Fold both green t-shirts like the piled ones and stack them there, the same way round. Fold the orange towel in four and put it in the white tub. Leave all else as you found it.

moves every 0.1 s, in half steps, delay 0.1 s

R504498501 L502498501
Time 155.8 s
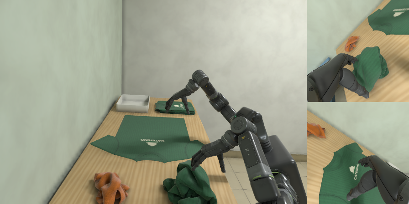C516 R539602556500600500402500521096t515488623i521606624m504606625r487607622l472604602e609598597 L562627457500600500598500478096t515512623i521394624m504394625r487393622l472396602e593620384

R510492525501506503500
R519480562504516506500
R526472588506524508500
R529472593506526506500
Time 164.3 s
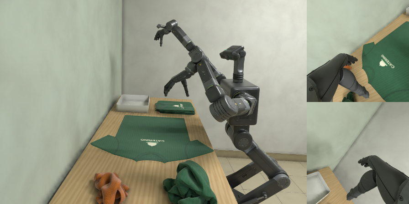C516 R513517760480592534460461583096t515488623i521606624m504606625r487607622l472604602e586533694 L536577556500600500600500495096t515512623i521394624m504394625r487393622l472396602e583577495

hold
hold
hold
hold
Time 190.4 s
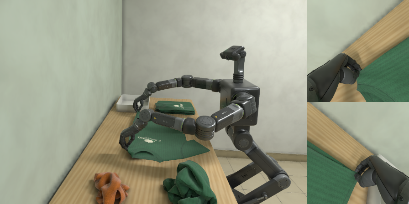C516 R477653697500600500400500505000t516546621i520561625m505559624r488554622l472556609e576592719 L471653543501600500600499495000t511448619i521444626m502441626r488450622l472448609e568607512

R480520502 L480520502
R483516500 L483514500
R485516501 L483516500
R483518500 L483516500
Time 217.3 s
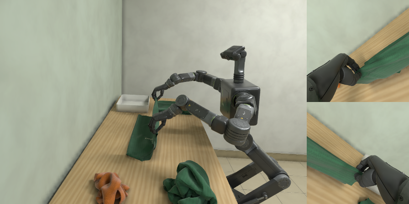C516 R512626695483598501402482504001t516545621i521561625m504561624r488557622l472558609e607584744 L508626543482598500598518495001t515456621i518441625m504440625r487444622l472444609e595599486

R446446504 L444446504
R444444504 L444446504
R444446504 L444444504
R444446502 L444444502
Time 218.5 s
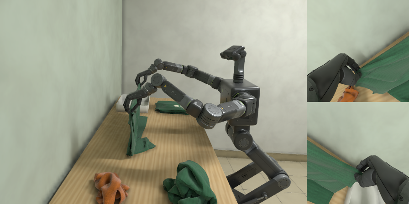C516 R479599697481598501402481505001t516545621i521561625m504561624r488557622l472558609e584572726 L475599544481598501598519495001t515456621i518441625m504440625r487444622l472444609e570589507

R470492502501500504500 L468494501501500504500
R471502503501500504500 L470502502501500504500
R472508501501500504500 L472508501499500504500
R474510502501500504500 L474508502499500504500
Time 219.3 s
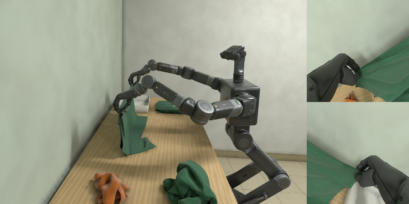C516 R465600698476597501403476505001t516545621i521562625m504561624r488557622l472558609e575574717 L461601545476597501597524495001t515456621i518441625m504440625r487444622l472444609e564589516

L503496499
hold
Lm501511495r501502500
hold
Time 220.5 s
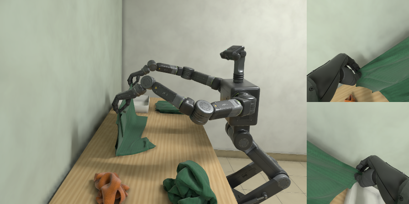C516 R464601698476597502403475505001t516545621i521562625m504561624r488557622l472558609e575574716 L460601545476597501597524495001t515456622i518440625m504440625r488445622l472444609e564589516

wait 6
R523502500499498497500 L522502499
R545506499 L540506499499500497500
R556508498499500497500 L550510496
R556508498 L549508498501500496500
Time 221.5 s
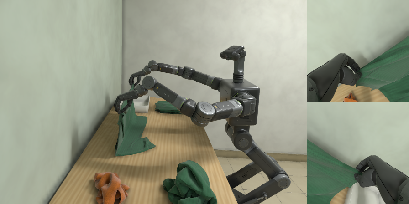C516 R468602698477597501403477504001t516545621i521562625m504561624r488557622l472558609e578574720 L464602545477597501597523495001t515456622i518440625m504440625r488445622l472444609e566590513

R554512498499500496500 L547510498501500496500
R552514497 L547514498499500496500e523504470
R552522497499500496500 L547522498499500496500
R554530498499500496500 L547530498
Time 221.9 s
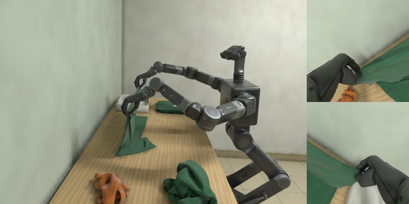C516 R479605697478598501402478505001t516545621i521562625m504561624r488557622l472558609e585575728 L474605545479598501598521495001t515456622i518440625m504440625r488445622l472444609e571592506

R554538498499500496500 L550538496501500496500
R554538498501500496500 L550538496501500496500
R554536498501500496500 L549536498499500496500
R554538498499500496500 L547536498
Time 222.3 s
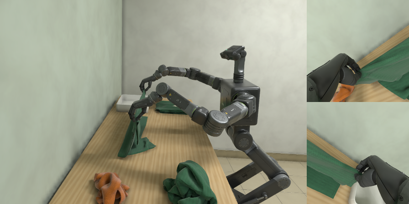C516 R490612697481598501402481505001t516545621i521562625m504561624r488557622l472558609e592578734 L484612544481598501598519495001t515456622i518440625m504440625r488445622l472444609e578596499

R549540498 L545538499
R547542499 L541542497501500498500
R543542498 L541544497
R543542498 L541542497
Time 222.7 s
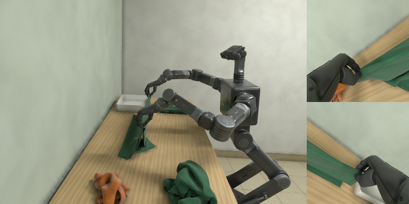C516 R501621696482598501402482505001t516545621i521562625m504561624r488557622l472558609e599581739 L493621544482598501598518495001t515456622i518440625m504440625r488445622l472444609e584599493

R545542499 L541542497
R545542499 L541542497
R543544498 L541544497
R544544496 L539544499
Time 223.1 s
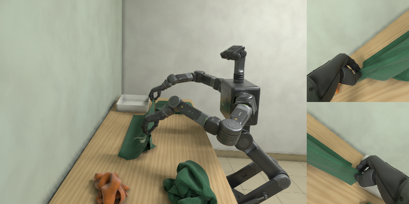C516 R510630696482598501402482505001t516545621i521562625m504561624r488557622l472558609e606585743 L501630543482598501598518495001t515456622i518440625m504440625r488445622l472444609e591602489

R543542498 L539542499e529500483
R543542498e528510512 L539542497
R539538499r500499500e526506511 L535536497
R534532499499500502500e523508508 L532534499499500502500
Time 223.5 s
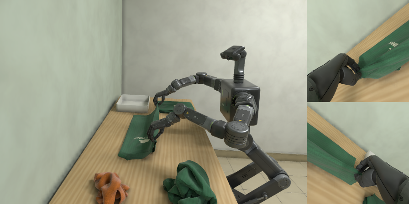C516 R517639695482598501402482505001t516545621i521562625m504561624r488557622l472558609e611588745 L508639543482598501598518495001t515456622i518440625m504440625r488445622l472444609e598603485

R530532498e519510507 L530532500
R530532500501500503500 L528532499501500503500
R530532498 L528532499
R530532498499500502500 L529532497501500503500
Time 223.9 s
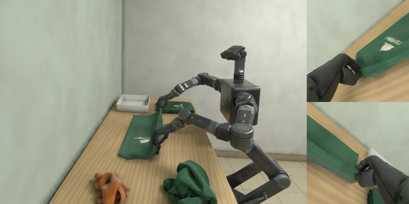C516 R525647695481598501402481505001t516545621i521562625m504561624r488556622l472558609e615590747 L515647542481598501598519495001t515456622i518440625m504440625r488445622l472444609e603603483

R528532499499500502500 L529530497
R528532499 L528530499499500502500
R525526500501500503500 L523526500
R520520498 L520522498
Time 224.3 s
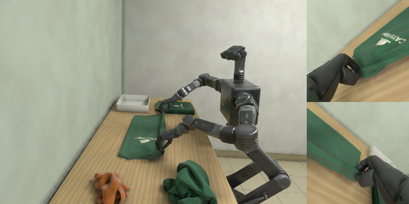C516 R531654695480598501402480505001t516545621i521562625m504561624r488556622l472558609e619592748 L521654542480598501598520495001t515456622i518440625m504440625r488445622l472444609e607604481

R517518500500500500500 L517518500
R517516500 L517518500
R517518500 L517516500
R517516500 L518516498
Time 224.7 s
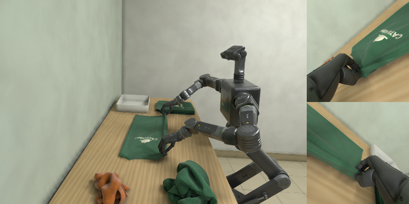C516 R535659694479598501402479505001t516545621i521562625m504561624r488556622l472558609e621594748 L525659542479598501598521495001t515456622i518440625m504440625r488445622l472444609e609604481

R511510500
R504502499 L504502499
hold
hold
hold
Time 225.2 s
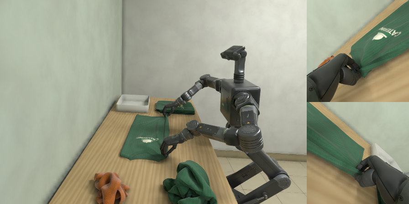C516 R537661694479598501402479505001t516545621i521562625m504561624r488556622l472558609e622594748 L527661542479598501598521495001t515456622i518440625m504440625r488445622l472444609e611604480

hold
L498500499
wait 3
R504498501t502522489i499483494m500493497 L503498499t504473486i502520492m500510496r500501499
R506498500t502518491i499485495m500494498 L506498500t502488495i502512496m500506498r500498499l500497500
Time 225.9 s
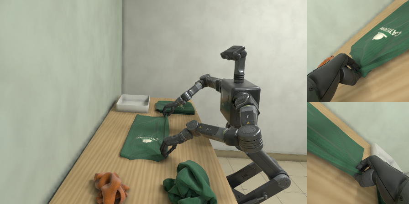C516 R537661694479598501402479505001t516545621i521562625m504561624r488556622l472558609e622594748 L527661542479598501598521495001t515456622i518440625m504440625r488445622l472444609e611604480

R506498500t501511495i499488496m500496498r500501500l500501500 L506498500t500505501i502502499m500500499r500494499l500493500
R506498500t500498500i500495499m500499500r500504500l500504500 L506498500t498511503i499499500m500500499
R506498500t499484503i500503500m500504501r500509500l500508500 L506498500t498516502i500494500m500495499r500491500l500492500
R506498500t499487503i500501500m500501501r500505500l500505500 L506498500t499512502i500496501m500498501r500497500l500497500
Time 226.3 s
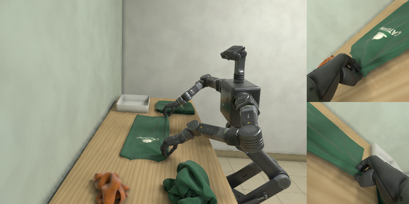C516 R538661694479598501402479505002t516544622i521561625m504561624r487558622l472559609e623594749 L528661542479598501598521495005t516461623i521441625m504440625r488440621l472438609e611604480

R506498500t499481502i500508500m500507500r500508500l500508500 L506498500t500510500i500493500m500493500r500494500l500493500
R506496500t499494501i500502500m500501500r500502500l500502500 L506496500t500502500i500498500m500498500r500499500l500498500
R506486500t500493500i500507500m500507500r500507500l500507500 L507486498t500505500i500494500m500493500r500493500l500493500
R506474502t500499500i500502500m500502500r500502500l500503500 L505474498t500501500i500498500m500498500r500498500l500498500
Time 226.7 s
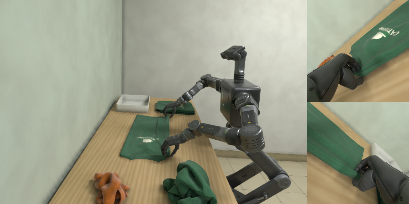C516 R539660694479598501402479505024t515526625i521566625m504565625r487566622l472568609e624594749 L529661542480598501598520495024t515473624i521434625m504434625r488434621l472432609e612603480

R506466502t500494500i500507500m500507500r500507500l500508500 L505466498t500506500i500493500m500493500r500493500l500493500
R506468500t500499500i500501500m500501500r500501500l500502500 L504466499t500501500i500499500m500499500r500498500l500498500
R504468501t500494500i500506500m500506500r500506500l500506500 L505466498t500506500i500494500m500494500r500493500l500493500
R502464501t500499500i500501500m500502500r500501500l500501500 L503464499t500502500i500499500m500499500r500498500l500498500
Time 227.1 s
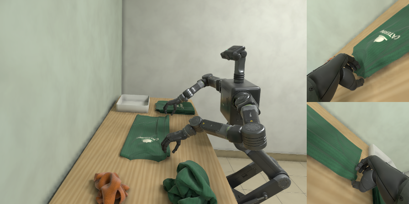C516 R540654695479598501402479505033t515523625i521571625m504570625r487571622l472574609e627593749 L530654541479598501598521495033t515477624i521429626m504429625r487428622l472426609e614601479

R489448502500500494500t500493500i500507500m500507500r500507500l500507500 L495448502500500494500t500507500i500493500m500493500r500493500l500493500
R476432502498500487500t500498500i500501500m500501500r500501500l501501500 L485432505500500487500t500502500i500499500m500499500r500499500l500499500
R468424501500500483500t500493500i500507500m500506500r500507500l501506500 L480424508500500483500t501506500i500494500m500494500r500494500l500494500
R470426502500500483500t500490500i500510500m500510500r500510500l501507500e466474494 L480428508499502485500t501510500i500491500m500491500r500491500l501494500
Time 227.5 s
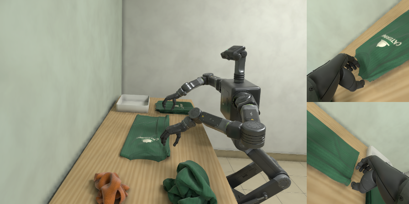C516 R538643695485599501401485505042t515518625i521575625m504575625r487576622l472578609e626590749 L529642542485599501599515496043t514482624i521424626m504424625r487423622l472421609e612599479

R483452500l501506500 L487452506500502489500
R496482501 L497482503499500496500i500494500
Rl500503500 Ll500497500
R502498501500500500500
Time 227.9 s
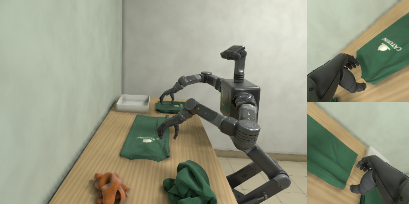C516 R535635695491600501401491505061t514509625i521585625m504585625r487586622l473585609e621587748 L527635543492600500600508495061t515492624i521415626m504415625r487414622l473415609e606598481

hold
Ll500499500
B500499503
B499495512
B498489525
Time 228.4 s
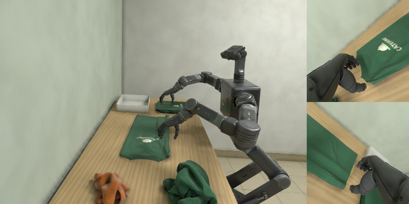C516 R534635695491600501400491505062t515508625i521585625m504585625r487586622l473588609e621587748 L527635543491600500600509495062t515492624i521415626m504415625r487414622l473412609e606598481

B497483537
B496478549
B496473558
B496470566
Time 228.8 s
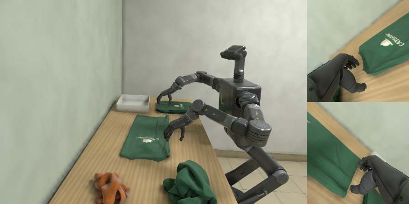C516 R528635689491600500401491494062t515508625i521585625m504585625r487586622l473588609e608587752 L537635537491600499599509506062t515492624i521415626m504415625r487414622l473412609e622598484

B496468571
B496467574
B496466575
B495467573
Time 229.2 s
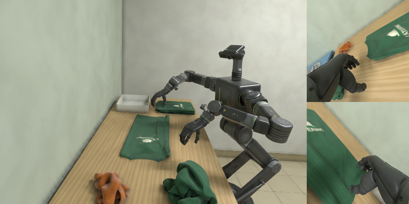C516 R516635676491600498404491473062t515508625i521585625m504585625r487586622l473588609e581587754 L557635529492600497596509527062t515492624i521415626m504415625r487414622l473412609e652598496

B495469569
B496472563
B497476555
B497480546
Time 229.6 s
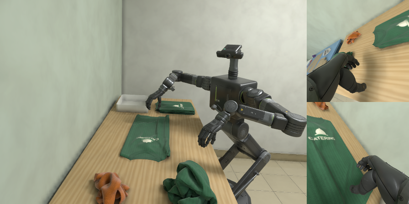C516 R508635662492600496412491453062t515508625i521585625m504585625r487586622l473588609e555587751 L579634527492600496588509547062t515492624i521415626m504415625r487414622l473412609e679598513

B498485533
B498490521
hold
hold
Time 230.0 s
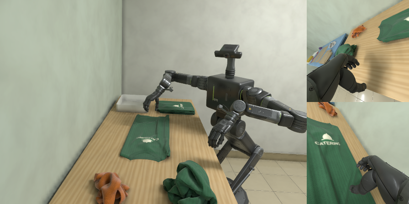C516 R504635653493600495418491444062t515508625i521585625m504585625r487586622l473588609e542587747 L590635527493600495582509556062t515492624i521415626m504415625r487414622l473412609e691598524

hold
hold
hold
hold
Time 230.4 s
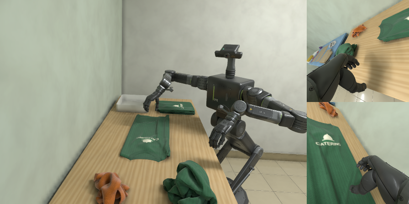C516 R504634652493600495418491444062t515508625i521585625m504585625r487586622l473588609e542587747 L590635526493600495582509556062t515492624i521415626m504415625r487414622l473412609e691598525

hold
hold
R503500499499500497500
R504502499496502492500
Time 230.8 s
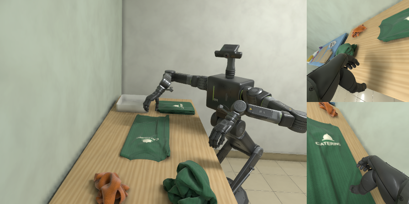C516 R504635653493600495418491444062t515508625i521585625m504585625r487586622l473588609e542587747 L590635526493600495582509556062t515492624i521415626m504415625r487414622l473412609e691598525

R506504502493502489500
R508506503490502486500
R510506501489504483500
R511504500486506480500
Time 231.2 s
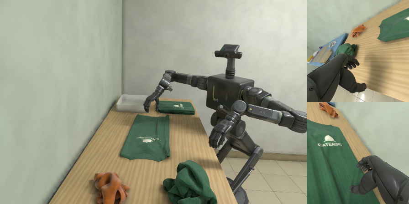C516 R506636652500600491417495445062t515508625i521585625m504585625r487586622l473588609e542587748 L590635526493600495582509556062t515492624i521415626m504415625r487414622l473412609e691598525

R511502500483506477500
R511502500480508474500
R511498498476510471500
R510494497475512470500
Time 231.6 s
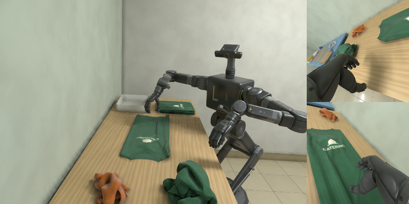C516 R509637652515596479414502449062t515508625i521585625m504585625r487586622l473588609e545588751 L590635526493600495582509556062t515492624i521415626m504415625r487414622l473412609e691598525

R505488498471516469500
R498480499465520467500
R492472499461522465500
R482466502458526464500
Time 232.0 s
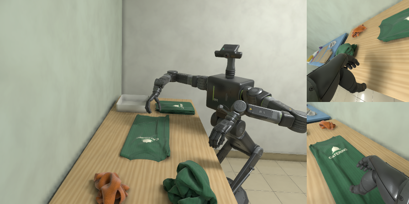C516 R510634650533584456410513458062t515508625i521585625m504585625r487586622l473588609e548589755 L590635526493600495582509556062t515492624i521415626m504415625r487414622l473412609e691598525

R472460507455530465500
R461454516452536466500
R447448524450540468500
R434444538446546466500
